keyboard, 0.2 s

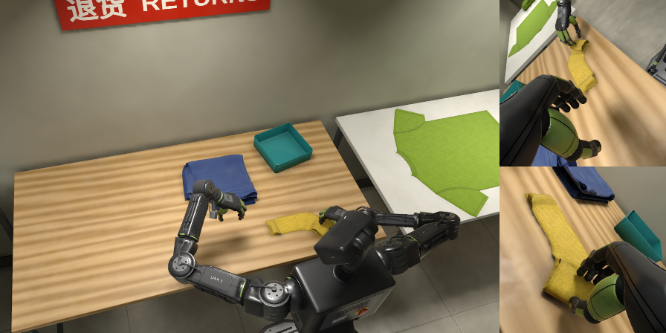R 462 1626 1046, -11 99 10, -76 -15 63, 33, tips 15 24 124, 21 72 125, 4 72 125, -13 72 122, -27 74 110. L 38 1489 975, 0 100 0, -98 0 -21, 59, tips 15 -10 125, 21 -84 125, 4 -84 125, -13 -85 121, -28 -87 110. Base. Camera 1673, 6 77 64, 100 -8 0

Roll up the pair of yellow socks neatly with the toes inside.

R> d6 f6 s4 i1 j1
